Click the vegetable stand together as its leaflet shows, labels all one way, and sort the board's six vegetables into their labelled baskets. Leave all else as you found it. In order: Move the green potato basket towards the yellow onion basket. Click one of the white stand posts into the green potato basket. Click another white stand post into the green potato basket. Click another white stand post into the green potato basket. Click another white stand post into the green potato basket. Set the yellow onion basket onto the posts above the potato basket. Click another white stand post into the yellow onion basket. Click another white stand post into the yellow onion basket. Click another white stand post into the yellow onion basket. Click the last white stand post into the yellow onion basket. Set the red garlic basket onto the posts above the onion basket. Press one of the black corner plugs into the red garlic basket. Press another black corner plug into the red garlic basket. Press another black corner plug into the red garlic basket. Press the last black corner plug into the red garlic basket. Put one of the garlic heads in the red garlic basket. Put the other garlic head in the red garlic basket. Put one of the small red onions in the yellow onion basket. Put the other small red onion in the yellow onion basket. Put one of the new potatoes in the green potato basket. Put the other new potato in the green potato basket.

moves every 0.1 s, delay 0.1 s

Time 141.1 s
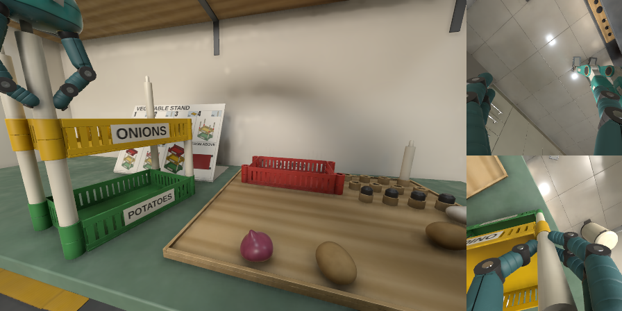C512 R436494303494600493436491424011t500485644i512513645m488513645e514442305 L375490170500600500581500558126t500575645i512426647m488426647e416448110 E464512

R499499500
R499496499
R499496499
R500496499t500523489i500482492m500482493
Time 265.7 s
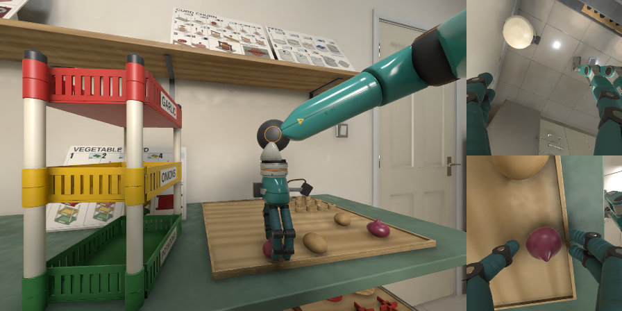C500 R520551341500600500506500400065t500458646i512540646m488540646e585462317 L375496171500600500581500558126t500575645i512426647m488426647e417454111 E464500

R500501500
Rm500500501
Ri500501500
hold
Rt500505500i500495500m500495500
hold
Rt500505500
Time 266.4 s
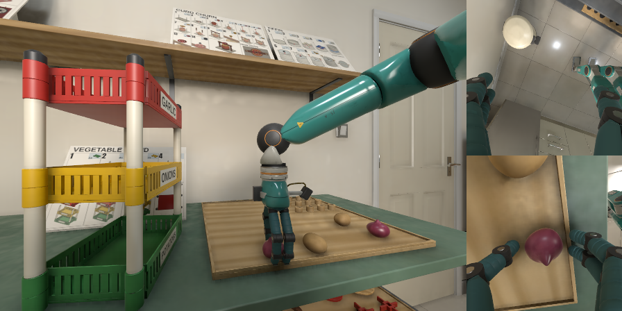C500 R520551341500600500506500400060t500461646i512537646m488539646e585462317 L375496171500600500581500558126t500575645i512426647m488426647e417454111 E464500

Rt500505500i500495500m500495500
Rt500505500i500495500m500495500
Rt500505500i500500501m500499500
Rt500505500i500501500
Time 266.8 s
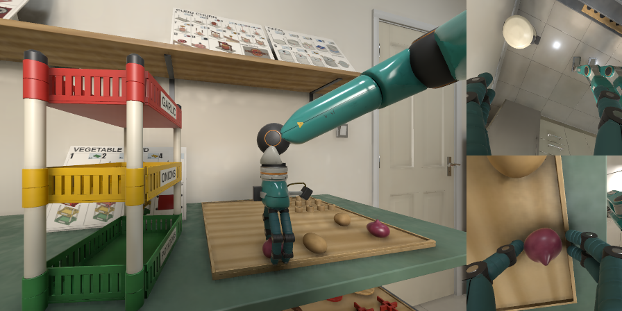C500 R520551341500600499506499400053t500467646i512535647m488538646e585462317 L375496171500600500581500558126t500575645i512426647m488426647e417454111 E464500

Rt500506500i500501500
Rt500506500
Rt500506500m500499500
Rt500506500m500499500
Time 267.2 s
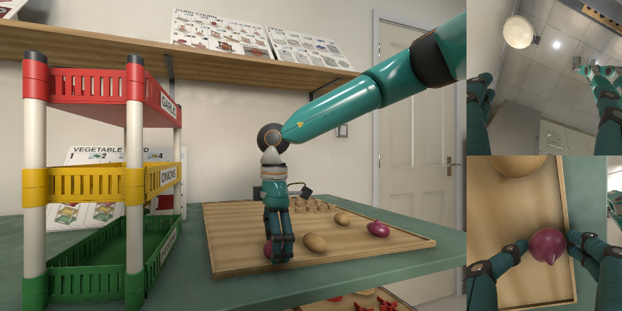C500 R520551341500600500506500400047t500473646i512536647m488539646e585462317 L375496171500600500581500558126t500575645i512426647m488426647e417454111 E464500

Rt500506500
Rt500502499i500499500
Rt500511496i500490499m500490499
Rt500521491i500481496m500481497
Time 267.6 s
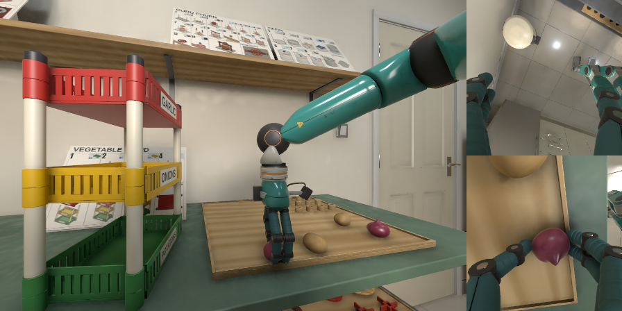C500 R520551341500600500506500400043t500477645i512536647m488539646e585462317 L375496171500600500581500558126t500575645i512426647m488426647e417454111 E464500

Rt500527488i500475494m500475495
R498493502501500502500i500475494m500475495
R493480503500500506500i500474493m500474494
R484467505500500513500
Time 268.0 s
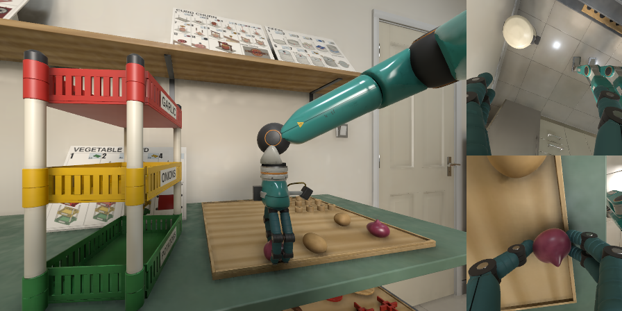C500 R520549342498600500506500400040t500479644i512535646m488537646e586461316 L375496171500600500581500558126t500575645i512426647m488426647e417454111 E464500

R475462506499500520500
R469460507498500524500i500475494
R468460509498500526500
R468460509499500526500
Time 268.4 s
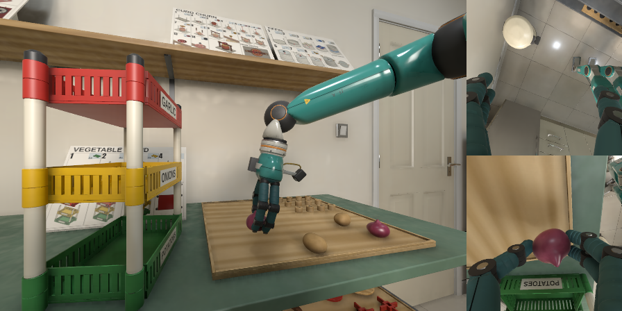C500 R508532344468595498507500400039t500479645i512534646m488537646e593459313 L375496171500600500581500558126t500575645i512426647m488426647e417454111 E464500

R468460508499500526500
R467460508498500526500
R467460509498500526500
R468462508499500525500
